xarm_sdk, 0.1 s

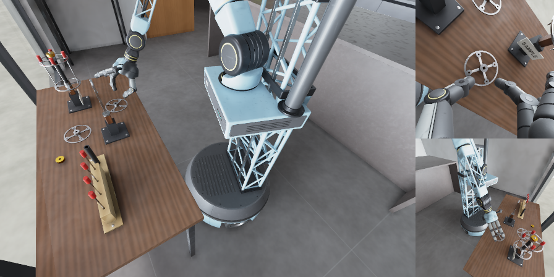R 584 -295 821, 49 10 -87, 73 -60 34, 42, tips 0 -34 176, 30 125 157, 0 32 178, -30 125 157. Base. Camera 350 625 1422, -18 -63 -75, -97 22 5
arm.set_servo_cartesian([583.5, -294.6, 821.5, 158.7, -21.5, 58.7])
arm.set_gripper_position(235)
arm.move_thumb(0.0, -33.7, 176.0)
arm.move_index(30.3, 124.5, 156.9)
arm.move_middle(0.0, 31.7, 178.1)
arm.move_ring(-30.3, 124.5, 156.9)
base.move(0.0, 0.0, 0.0)

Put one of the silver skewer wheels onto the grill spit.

arm.set_servo_cartesian([593.3, -289.3, 812.8, 166.2, -32.9, 41.1])
arm.move_thumb(0.0, -34.5, 175.7)
arm.move_index(30.3, 124.4, 156.1)
arm.move_middle(0.0, 32.0, 178.6)
arm.move_ring(-30.3, 124.4, 156.1)
base.move(-0.2, 0.0, 0.0)
